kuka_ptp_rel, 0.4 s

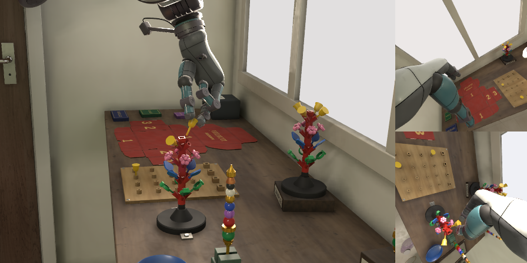R joints 123 34 -124 96 -102 74 -153, 717 -224 218, -26 -62 -74, 79 30 -53, 4, tips 21 41 153, 24 74 155, 9 56 79. L joints 90 52 -37 121 67 -110 51, 610 250 538, 0 0 -100, -100 0 0, 119, tips 22 14 152, 30 -130 154, 6 -130 154. Torso joints 527. Camera 481 -1182 463, 23 93 -27, 97 -24 2

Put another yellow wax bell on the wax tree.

R: PTP_REL {A1 -0.13, A2 0.57, A3 -0.25, A4 0.73, A5 -0.66, A6 -0.24, A7 0.57}
R: GRIP(0.0)
L: PTP_REL {A1 0.11, A2 -0.08, A3 -0.01, A4 0.15, A5 0.03, A6 -0.16, A7 0.17}
